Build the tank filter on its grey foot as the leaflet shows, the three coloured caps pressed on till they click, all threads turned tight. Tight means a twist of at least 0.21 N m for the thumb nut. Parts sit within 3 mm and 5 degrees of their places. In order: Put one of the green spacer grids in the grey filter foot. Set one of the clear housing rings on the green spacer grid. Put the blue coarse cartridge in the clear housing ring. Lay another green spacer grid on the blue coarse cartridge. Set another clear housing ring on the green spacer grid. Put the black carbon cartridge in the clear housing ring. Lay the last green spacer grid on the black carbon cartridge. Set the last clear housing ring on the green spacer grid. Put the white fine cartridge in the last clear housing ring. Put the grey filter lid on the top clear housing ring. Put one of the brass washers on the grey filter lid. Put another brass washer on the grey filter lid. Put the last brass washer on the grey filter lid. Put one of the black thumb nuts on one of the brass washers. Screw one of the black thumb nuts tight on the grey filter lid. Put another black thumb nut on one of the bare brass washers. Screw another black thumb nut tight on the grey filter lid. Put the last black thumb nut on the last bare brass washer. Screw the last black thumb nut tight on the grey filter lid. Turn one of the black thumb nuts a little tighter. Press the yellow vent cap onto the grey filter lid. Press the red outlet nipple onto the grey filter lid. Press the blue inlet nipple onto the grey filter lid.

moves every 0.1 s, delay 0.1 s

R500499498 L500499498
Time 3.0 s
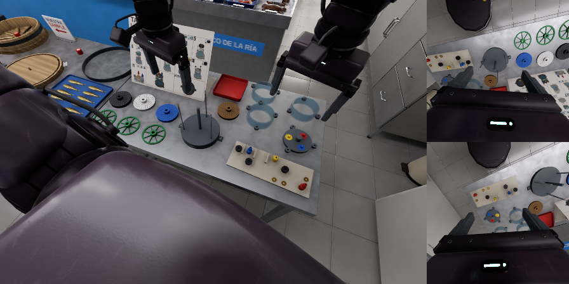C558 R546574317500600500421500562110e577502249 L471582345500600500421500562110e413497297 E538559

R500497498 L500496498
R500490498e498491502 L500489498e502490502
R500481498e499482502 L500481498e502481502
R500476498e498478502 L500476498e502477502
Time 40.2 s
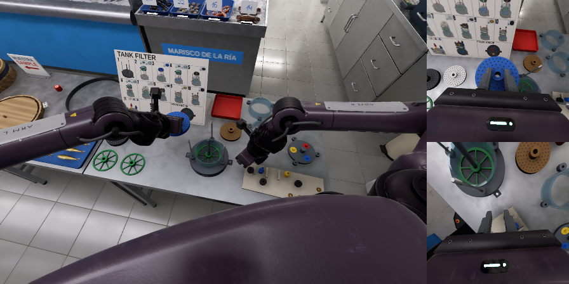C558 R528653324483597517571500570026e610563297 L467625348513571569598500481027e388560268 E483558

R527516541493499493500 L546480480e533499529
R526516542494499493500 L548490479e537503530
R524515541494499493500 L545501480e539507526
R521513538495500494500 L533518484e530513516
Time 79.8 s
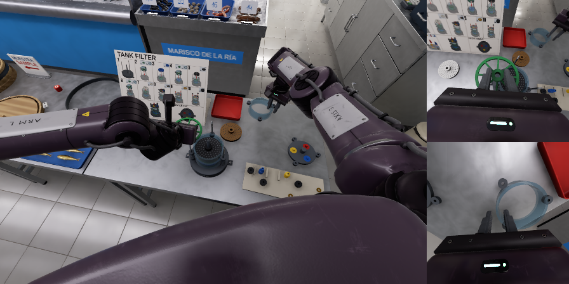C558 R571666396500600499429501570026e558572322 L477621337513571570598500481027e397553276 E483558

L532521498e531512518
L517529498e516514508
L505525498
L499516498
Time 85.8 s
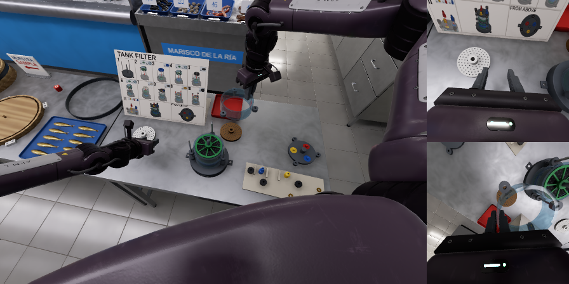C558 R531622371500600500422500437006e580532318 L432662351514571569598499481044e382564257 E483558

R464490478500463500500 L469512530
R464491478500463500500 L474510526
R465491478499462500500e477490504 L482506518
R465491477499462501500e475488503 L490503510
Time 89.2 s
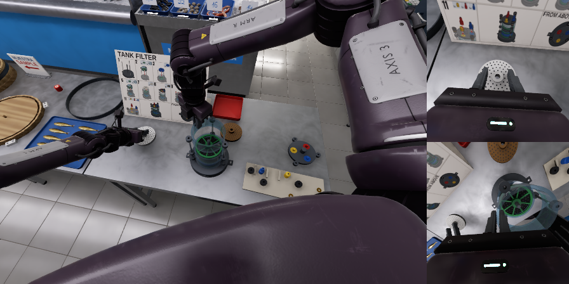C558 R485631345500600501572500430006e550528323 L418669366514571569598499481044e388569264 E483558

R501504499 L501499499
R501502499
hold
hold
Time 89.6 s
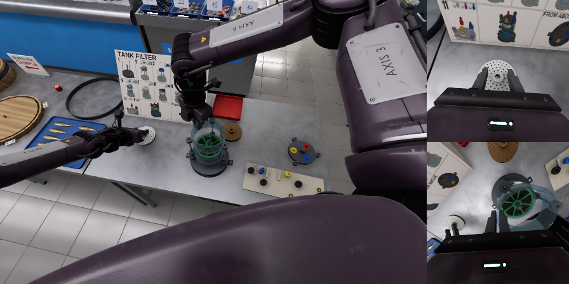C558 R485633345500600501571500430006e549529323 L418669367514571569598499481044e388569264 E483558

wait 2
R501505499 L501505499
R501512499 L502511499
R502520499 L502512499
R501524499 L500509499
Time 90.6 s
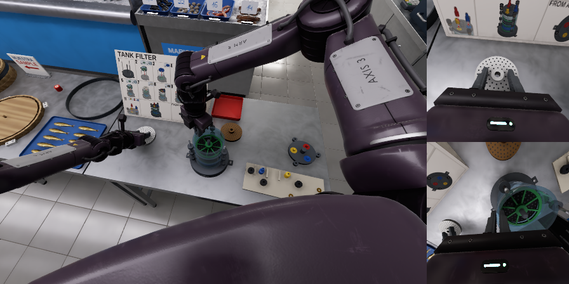C558 R485644345500600500571500430006e547536324 L418674366514571569598499481044e391573265 E483558

hold
L500499499500500501475
hold
hold
hold
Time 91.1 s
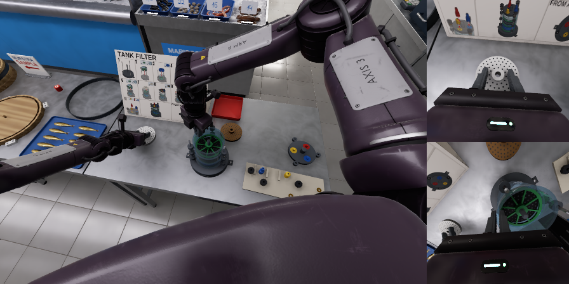C558 R485644345500600501571500430006e547536325 L418674367513571569598500481044e391573265 E483558

hold
hold
hold
hold
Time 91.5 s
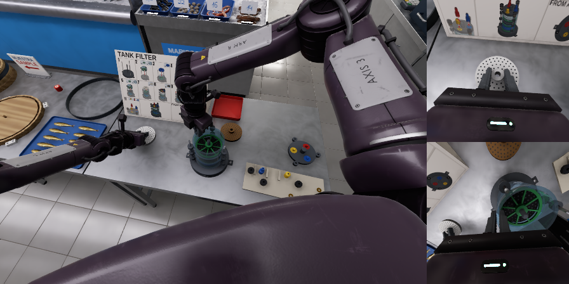C558 R485644345500600501571500430006e547536325 L418674367513571569598500481027e391573265 E483558

hold
hold
hold
hold
R501500499500500500514
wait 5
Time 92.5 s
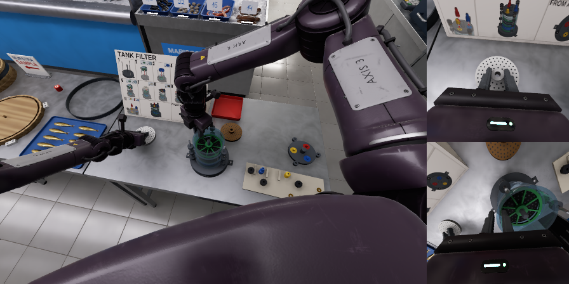C558 R485645345500600501571500430020e547537325 L418674367513571569598500481027e391573265 E483558

R502499499
hold
hold
hold
R501494499 L501493499
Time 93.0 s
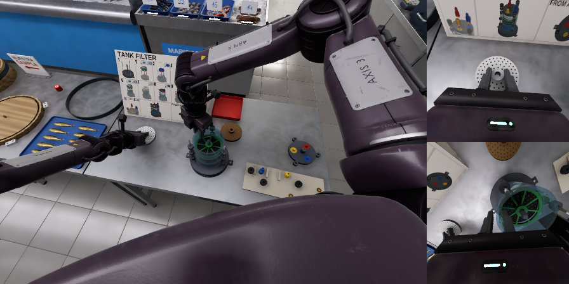C558 R485644345500600501571500430020e547536325 L418674366513571569598500481027e391573265 E483558

R501486499 L501485499
R501474499 L503471499
R504464498500499500518 L506460497
R515461498501498500500e516476494 L511453495
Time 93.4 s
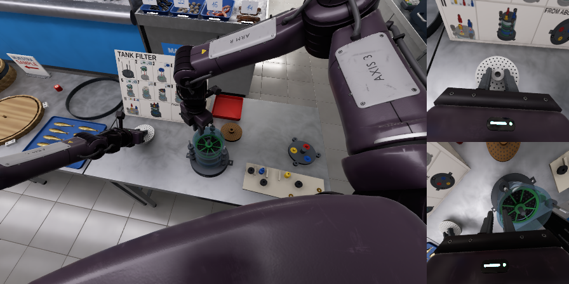C558 R486639345500600501571500430020e549533324 L418668366513571569598500481027e388569263 E483558

R529465498502497500500e527476492 L517451493
R541483498503495501500e536487493 L526453490e493476496
R549504499503493501500e541498494 L533457488e497479499
R551516500504492501500e541506494 L540464486e500485502
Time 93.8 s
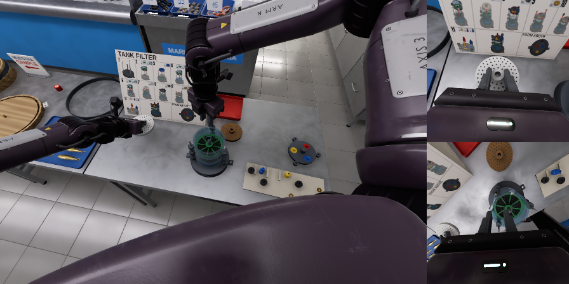C558 R497625345499600504575503434033e562524321 L425648364513571569598500481027e383557260 E483558

R549520499504493500500e543517494 L544471484e503490506
R548520498504493499500e545525492 L546476483e507493510
R548520498504493499500e546530488 L547479482e510495515
R548520498504493499500e547534482 L548480481e513495517
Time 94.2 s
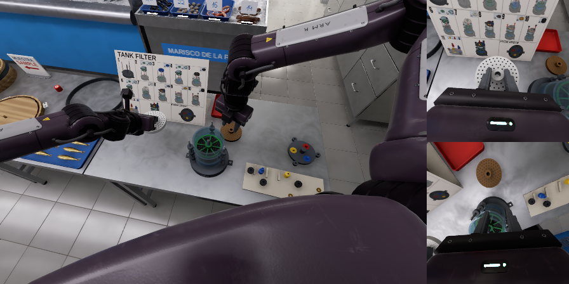C558 R517634345498600510582507443038e582530317 L443634357513571569598500481027e383552261 E483558

R549520498504493499500e543530478 L548481480e516495521
R549520499504493499500e539524474 L548480481e519497523
R548520499504493498500e535520472 L548481481e524497526
R549520498504494497500e531517470 L547482480e529497526
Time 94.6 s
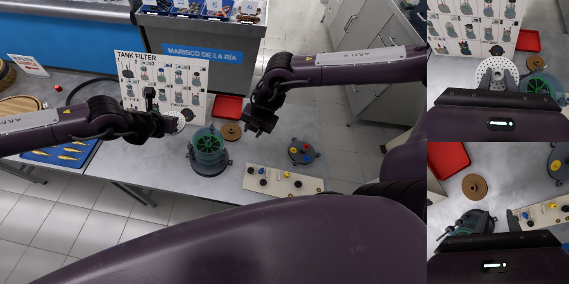C558 R539643345498599515588509453038e602543307 L464626349513571569598500481027e389550269 E483558

R548519498505494497500e528516468 L546482481e533497526
R547519498505493497500e525514467 L547490480e538501528
R548519498504493497500 L545500481
R548520499503494497500 L533517486
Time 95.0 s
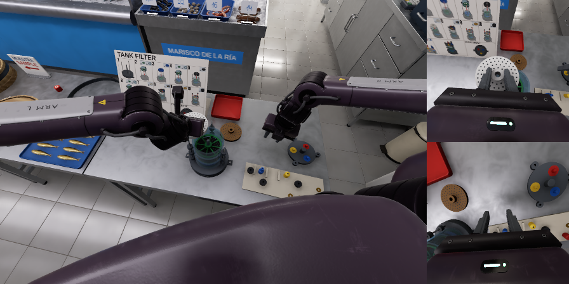C558 R560652345500598521592508462038e615550292 L485619341513571569598500481027e403549281 E483558

R547520499504494496500 L519529491
R546519498504493496500 L507527495
R546518498503493496500 L500517497
R543516498503495496500 L498507498
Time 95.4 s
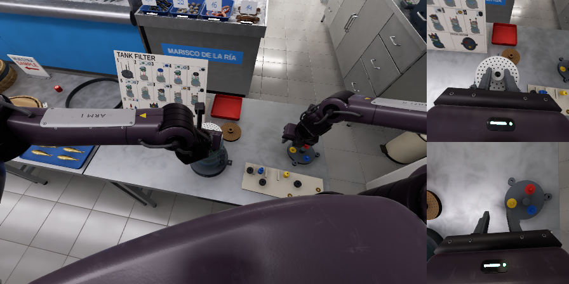C558 R581661345503596526596505472038e621553279 L495629337513571569598501481027e412555286 E483558

R537514498503496497500
R526510498502496497500
R516505499
R506501499
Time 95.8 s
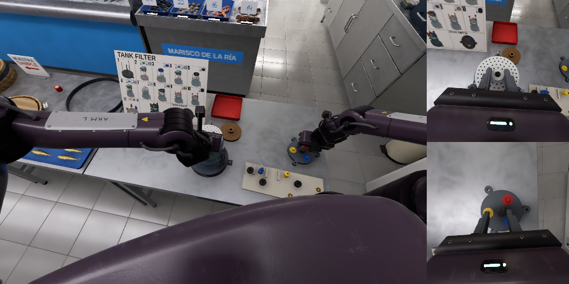C558 R597668345506595530598501479038e623553273 L495631337513571569598500481027e412556286 E483558

hold
R499499498
hold
hold
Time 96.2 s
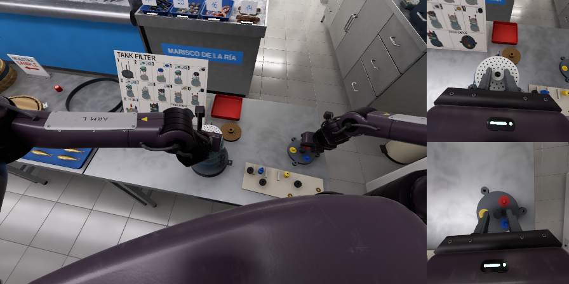C558 R599668344506595530598500480038e623553273 L495631337513571569598500481027e412556286 E483558

hold
R498499499 L499499498
R497499499
R497498499
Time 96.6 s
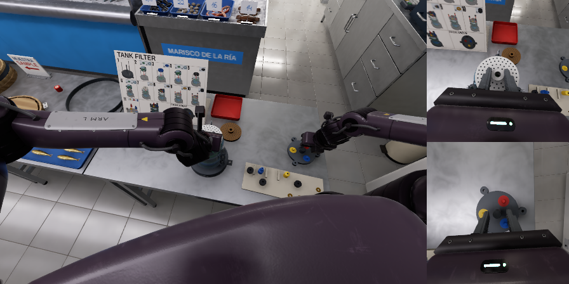C558 R599669344506595530598500480038e623553273 L495631337513571569598500481027e412556286 E483558

hold
L499499498
hold
hold
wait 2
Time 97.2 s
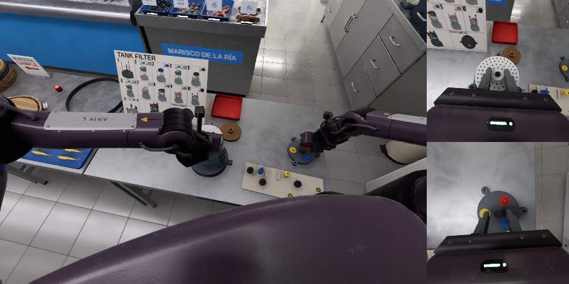C558 R599668345506595530598500480038e623553273 L494631337513571569598500481027e412556286 E483558

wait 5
R500503499 L498503499501500499500
R500507498 L498507499
R499511498 L499508498
R499513499 L500508498
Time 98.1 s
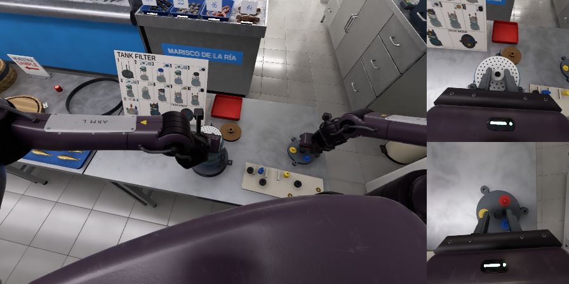C558 R599671344506595530598500480038e623553274 L494634337513570570598500481027e411557286 E483558

R500511499 L499512499
R500507498 L499514499
L499512498
R499500499 L499509498
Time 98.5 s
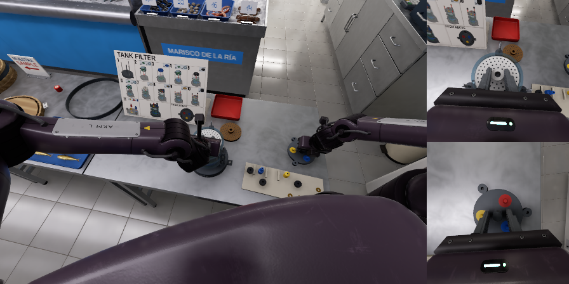C558 R599676344506595530598500480038e621554278 L494639337513570570598500481027e412558286 E483558

hold
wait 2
R499498498500500500475
hold
hold
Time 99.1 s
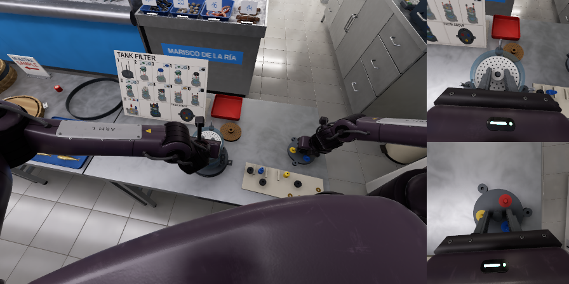C558 R599676344506595530598500480038e621554278 L494641337514570570598500481027e412559286 E483558

hold
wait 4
R500499499501500500490
hold
hold
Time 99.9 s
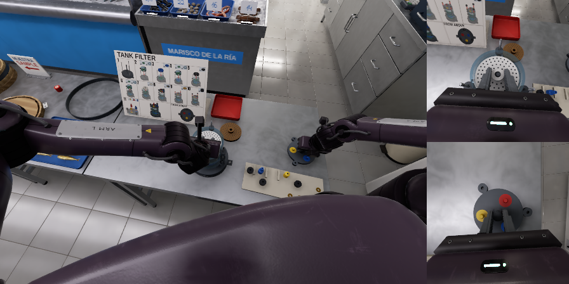C558 R599676344506595530598500480021e621554278 L494641337514570570598500481027e412559286 E483558

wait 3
L499500498500500500513
hold
hold
L499499499
hold
hold
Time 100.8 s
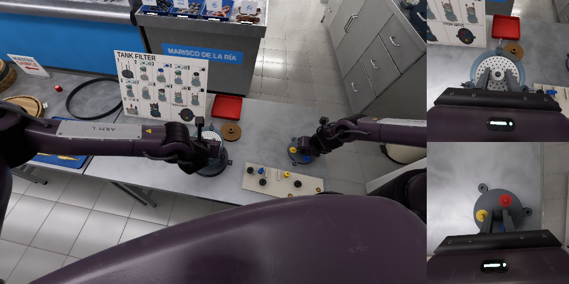C558 R599676344506595530598500479021e621554278 L494641337514571570598500481040e412559286 E483558

hold
hold
R499493499 L499495495
R499485499 L498490489
R497471499 L495482481
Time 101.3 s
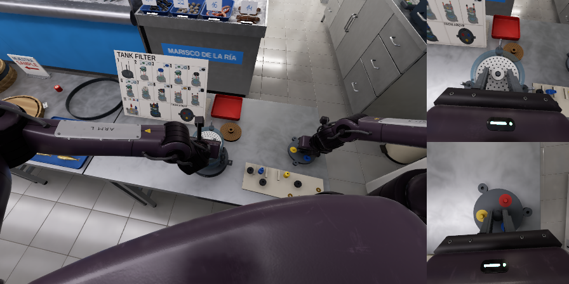C558 R599674344506595530598500480021e622554277 L494640336514571570598500481040e412559286 E483558

R493459498 L490475475
R487451497 L478473475e479489490
R479449498500498499500 L464477480e468482482
R468453498499489499500e501498497 L454484490
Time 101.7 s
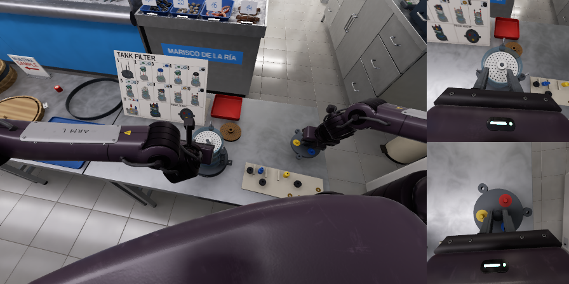C558 R595656344506595531598500480021e624552267 L487630326514570570598500481040e405557283 E483558

R460460498499479500500e500496502 L448492497
R453468497500475500500 L446497500
R448474496500474500500 L447499499
R446479495500475500500 L448501498
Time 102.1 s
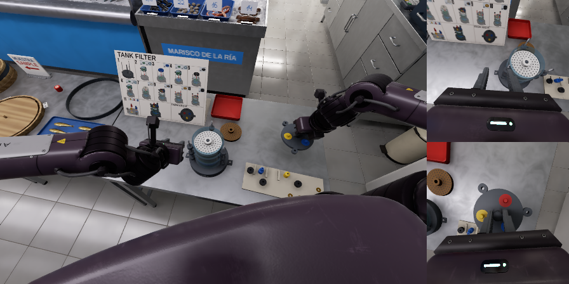C558 R577640343497595531599500510021e625552266 L465627325514571570598500481040e386548266 E483558

R445482495500476501500 L448503497
R445484494500476501500 L448506497
R445484494500476500500 L449508496
R445484494500477500500 L448509496e488509449
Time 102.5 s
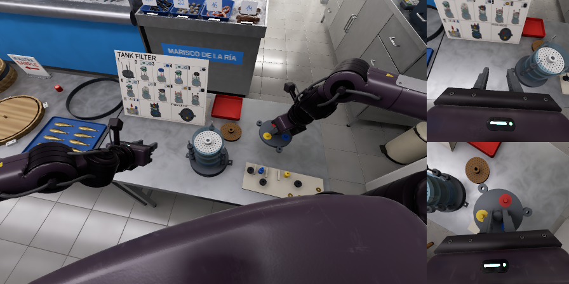C558 R554633341486595527589500546021e622551277 L443629325514571569598499481040e373548242 E483558

R445484495500477500500 L449509496
R445484494500477500500 L454510496
R445483494500477500500e471491539 L461509496
R446484494500477501500e468487538 L473506497
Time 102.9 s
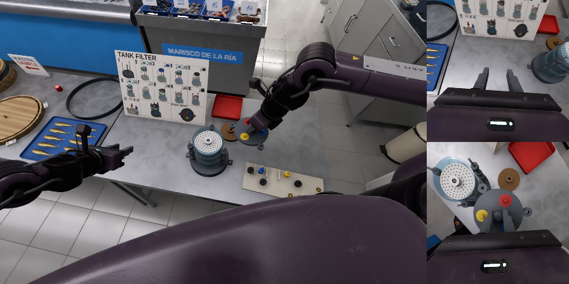C558 R529626339477595521567500574021e614550294 L422633324514570570598499481040e369551222 E483558

R447484494500476501500 L484504498
R448485494500476500500 L493501498
R449488494500477500500
R457502494500481501500
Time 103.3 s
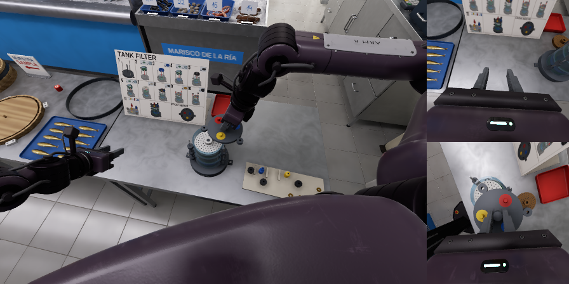C558 R506620337472595511536500593021e599545310 L416635323514570570598499481040e370552216 E483558

R468516495500486501500
R484520497501493501500
R496515499 L502499499
R502507499500500500500
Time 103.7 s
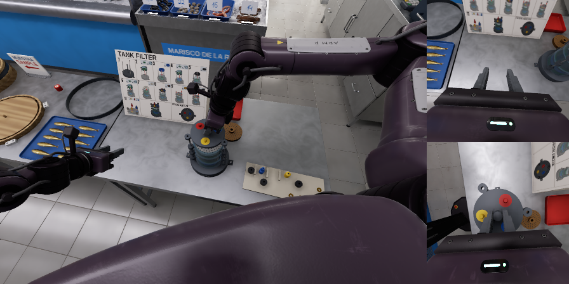C558 R494626336470595506519500598021e587547318 L416635323514570570598499481040e370552215 E483558

hold
R502499499
hold
hold
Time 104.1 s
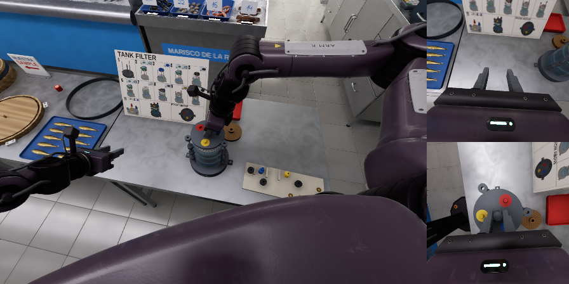C558 R494627336470595506519500598021e586548318 L416635323514570570598499481040e370552216 E483558

hold
R502499499 L502499500
R503499499
L502499499
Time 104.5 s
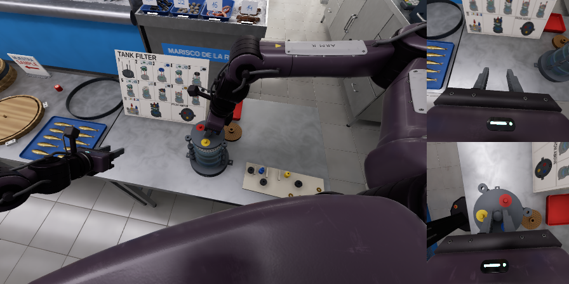C558 R494627336470595506519500598021e587548318 L416635323514570570598499481040e370552216 E483558

hold
R501499499
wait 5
R501502499
R501505498500500501500
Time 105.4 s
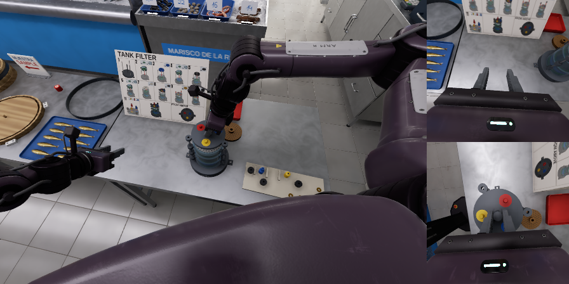C558 R494627336470595506519500598021e587548318 L416635323514570570598499481040e370552216 E483558

R501506498
R502505499
R501503500
hold
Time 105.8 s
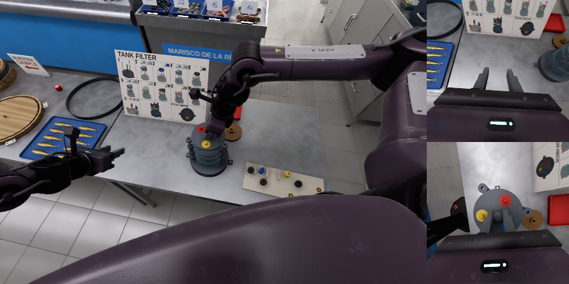C558 R495630336469595505519500598021e587549318 L416635323514570570598499481040e370552216 E483558

hold
hold
hold
R501503499
R501508499
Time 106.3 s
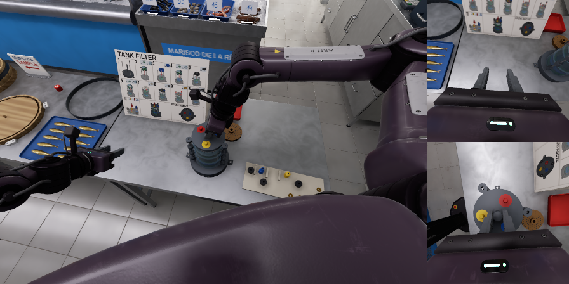C558 R495630336469595506519500598021e587549318 L416635323514570570598499481040e370552216 E483558

R501510499
R501508499
R502507499
hold
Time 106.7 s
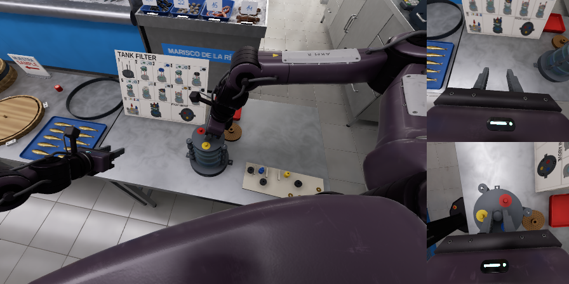C558 R494633336469595506519500598021e587551319 L416634323514570570598500481040e369552217 E483558

hold
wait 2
R502505499
R502503498
R502500498
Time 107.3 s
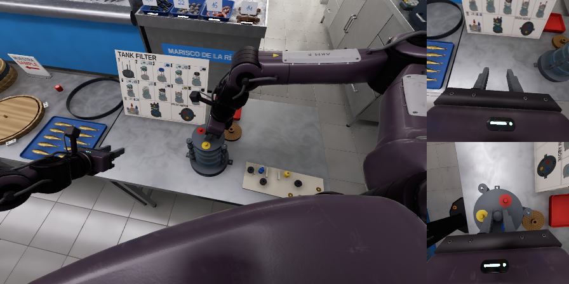C558 R494633337469595506519500598021e587551319 L416635323514570570598499481040e369552217 E483558

R502498498
L501499499
R501498498
hold
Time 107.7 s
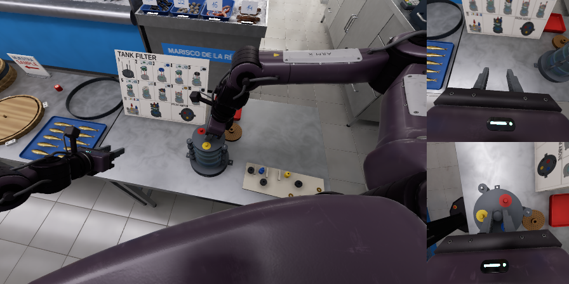C558 R495633336469595506519500598021e587550318 L416635323514570570598499481040e370552216 E483558

hold
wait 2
R500500499
R501502499
R501504499
